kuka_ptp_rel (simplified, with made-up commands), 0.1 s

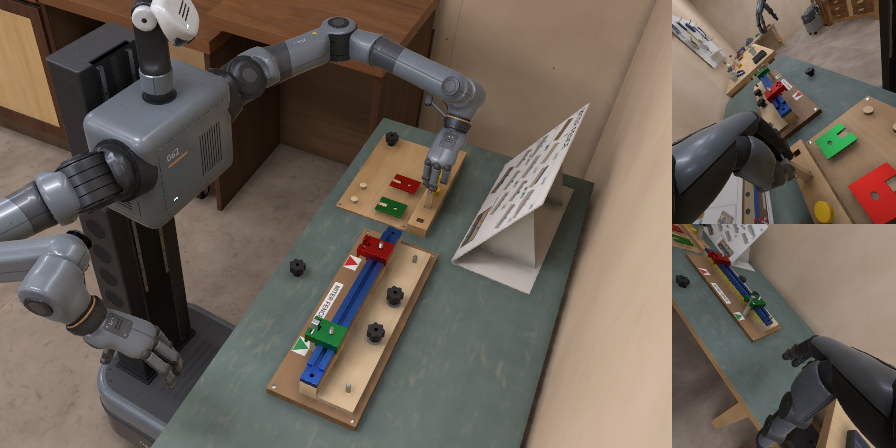R joints -48 63 68 139 103 -78 -9, 339 -420 182, 0 0 -100, 91 42 0, 96, tips 17 -13 122, 29 106 123, 6 107 125, -18 107 121. L joints 46 87 -41 90 128 -81 -73, 529 381 96, 0 0 -100, -8 100 0, 6, tips 17 -35 123, 24 -58 125, 6 -57 125, -13 -40 62. Torso joints 626. Camera 907 -858 1179, -32 64 -70, 86 50 6

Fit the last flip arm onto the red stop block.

R: PTP_REL {A1 0.01, A2 0.09, A3 -0.05, A4 -0.02, A5 -0.03, A6 0.03, A7 0.05}
L: PTP_REL {A1 1.88, A2 -0.04, A3 1.03, A4 -0.33, A5 0.24, A6 -2.05, A7 2.00}
L: GRIP(0.0)
L: SET_ring({ring_x 0.0, ring_y 0.0, ring_z -1.2})
